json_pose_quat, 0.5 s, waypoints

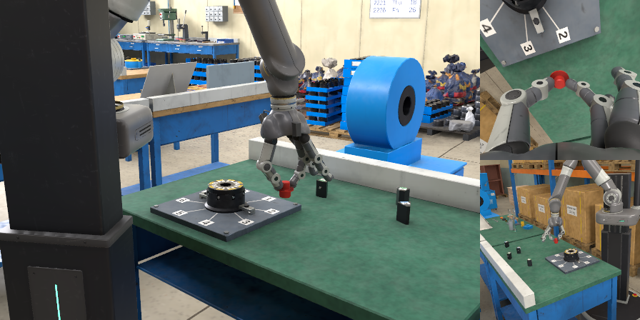R 230 -399 128, 2 -4 -100, 59 -81 5, 20, tips 0 -22 175, 30 100 173, 0 21 178, -30 104 173. Base. Camera -995 -504 512, 95 17 -26, 17 -98 -1
{"arm": {"position": [0.230, -0.399, 0.128], "rotation": [0.024, 0.951, 0.308, 0.004], "gripper": 0.020, "thumb": [0.000, -0.022, 0.175], "index": [0.030, 0.100, 0.173], "middle": [0.000, 0.021, 0.178], "ring": [-0.030, 0.104, 0.173]}, "base": [0.000, 0.000, 0.000]}

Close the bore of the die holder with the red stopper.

{"arm": {"position": [0.298, -0.283, 0.135], "rotation": [0.019, 0.951, 0.308, 0.005], "gripper": 0.005, "thumb": [0.000, -0.015, 0.173], "index": [0.030, 0.094, 0.176], "middle": [0.000, 0.008, 0.173], "ring": [-0.030, 0.108, 0.170]}}
